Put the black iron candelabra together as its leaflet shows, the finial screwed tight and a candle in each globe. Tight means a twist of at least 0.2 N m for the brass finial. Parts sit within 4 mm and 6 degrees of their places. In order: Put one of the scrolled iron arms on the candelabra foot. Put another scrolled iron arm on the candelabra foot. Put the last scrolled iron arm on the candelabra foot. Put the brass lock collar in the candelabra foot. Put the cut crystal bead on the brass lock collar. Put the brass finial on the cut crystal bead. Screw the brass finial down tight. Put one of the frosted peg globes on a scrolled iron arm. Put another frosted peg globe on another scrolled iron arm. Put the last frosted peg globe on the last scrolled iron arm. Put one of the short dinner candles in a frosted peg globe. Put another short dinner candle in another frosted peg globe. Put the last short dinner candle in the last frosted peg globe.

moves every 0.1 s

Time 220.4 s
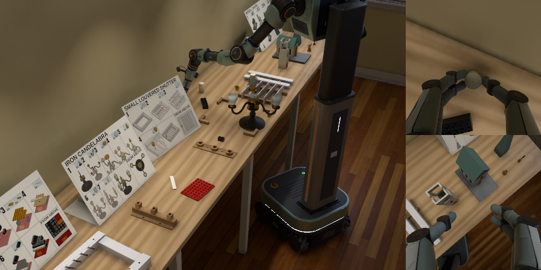C532 R651782999489593535590494544062t500460646i512539647m488539647e705762938 L464836904468595504512500599024t500521646i512481647m488481647e540757852

Li500504499m500506499
L501495500i500505498m500507498
L501488500
L501477499
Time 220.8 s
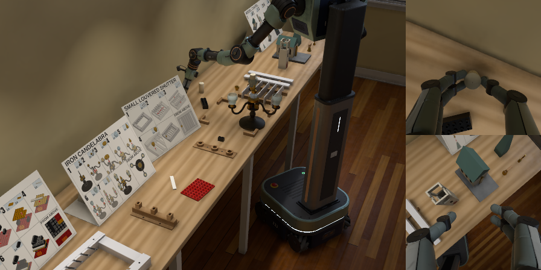C532 R651782999489593535590494544062t500460646i512539647m488539647e705762938 L464835905468595504512500599023t500520646i512481647m488480647e540757851

L503465498500501500500t500493498
L509456498500504500500
L519453496500508500500t500492497i500505498m500508497
L528452495499511500500t500491497i500506498
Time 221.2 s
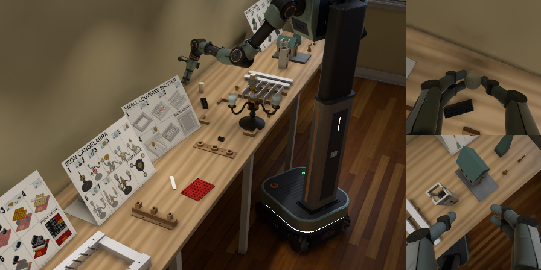C532 R651782999489593535590494544062t500460646i512539647m488539647e705762938 L467818904467594506517500598022t500520646i512481646m488481647e540758841

L531451494499512500500
L532450495500513500500
L531452495500513500500
L532452495499514500500
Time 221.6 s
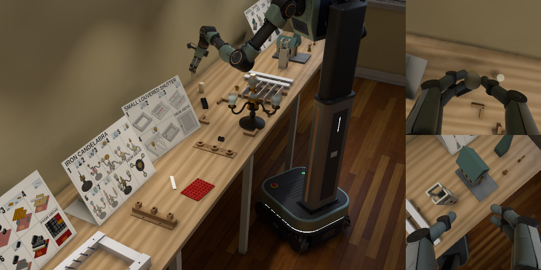C532 R651782999489593535590494544062t500460646i512539647m488539647e705762938 L480799902468594511534501594022t500520646i512481646m488481647e538755827

L532452494499513500500
L531452494500513500500
L531452495500513500500
L528456495500512500500
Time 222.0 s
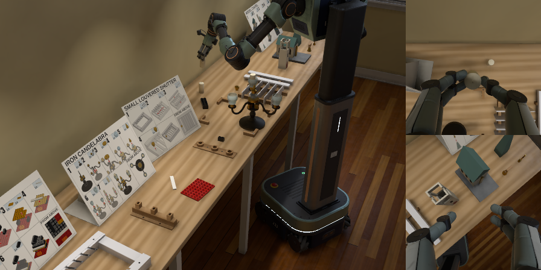C532 R651782999489593535590494544062t500460646i512539647m488539647e705762938 L491782901469594516549501587022t500520646i512481646m488481647e531745817

L524464495500509500500
L517473496500507500500
L511482498500505500500
L506489499
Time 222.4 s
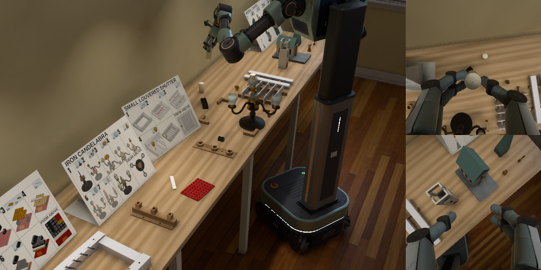C532 R651782999489593535590494544062t500460646i512539647m488539647e705762938 L500768899471594520560502580022t500520646i512481646m488481647e524733811

L503495499500501500500
hold
L501499499
hold
